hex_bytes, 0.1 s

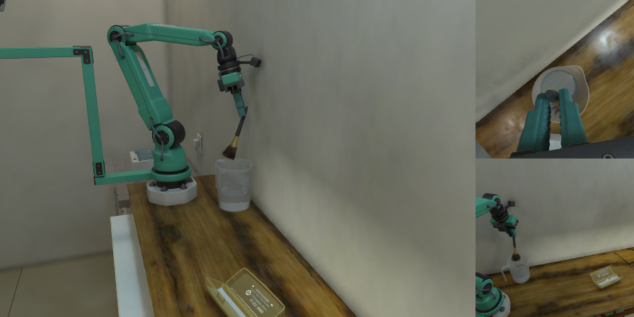R 13 254 1237, 27 96 -10, -13 -6 -99, 11. Camera 565, 0 31 95, 100 0 0

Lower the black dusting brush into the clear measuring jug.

7B78028FC8087D380DFF3
